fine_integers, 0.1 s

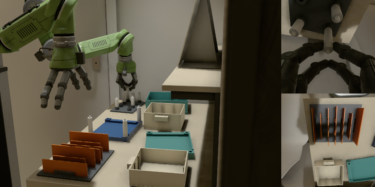R 391 -240 205, 0 0 -100, 0 100 0, 126, tips 18 -101 127, 18 102 129, -18 102 129, -18 -102 129. L 361 465 80, -5 35 -94, -99 -15 0, 10, tips 18 13 146, 18 -13 146, -18 -5 146, -18 6 146. Base. Camera 794 -1053 447, -23 94 -25, 97 23 -2
39117,-23996,20508,-3,-31401,0,12610,1842,-10121,12697,1842,10154,12906,-1842,10154,12906,-1842,-10155,12906,36143,46540,8029,-21825,18827,3990,993,1821,1263,14593,1842,-1330,14574,-1842,-454,14596,-1842,595,14582,0,0,0

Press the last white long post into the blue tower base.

39118,-24004,20505,-3,-31393,-11,12610,1842,-10164,12646,1842,10219,12828,-1842,10219,12828,-1842,-10219,12828,36067,46491,9122,-21822,18824,3989,0,1822,-185,13947,1842,717,13626,-1842,1595,13497,-1842,-1348,13538,4,2,-1
